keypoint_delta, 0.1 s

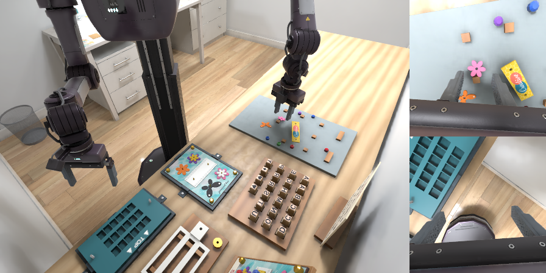R -347 536 356, -6 98 -17, -100 -6 0, 110. L 277 595 685, 0 100 0, 61 0 -79, 46. Base. Camera 646, -4 72 69, 100 5 0

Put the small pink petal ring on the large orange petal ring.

R500500501 L500500502500499498500500498 B500500500
